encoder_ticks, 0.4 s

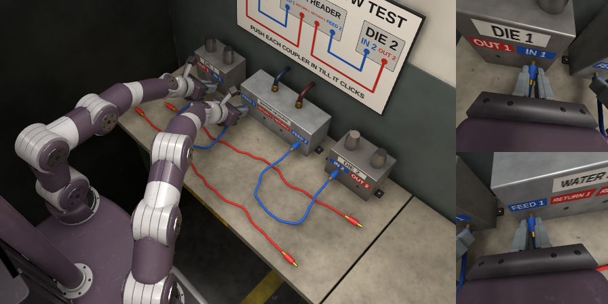R joints -36 51 12 66 100 -26 102, 653 120 56, 79 3 -62, 2 -100 -2, 17. L joints 11 6 85 31 53 11 121, 650 273 56, 79 1 -62, 1 -100 0, 17. Torso joints 648. Base. Camera 41 -517 1117, 36 43 -83, 72 -69 -4
1639,2627,2179,2796,3189,1747,3211,17,2175,2117,3020,2399,2651,2168,3424,17,648,0,0,2048

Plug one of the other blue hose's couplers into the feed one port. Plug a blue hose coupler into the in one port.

1645,2652,2160,2775,3210,1746,3182,0,2172,2152,2985,2398,2645,2163,3433,0,648,0,0,2048
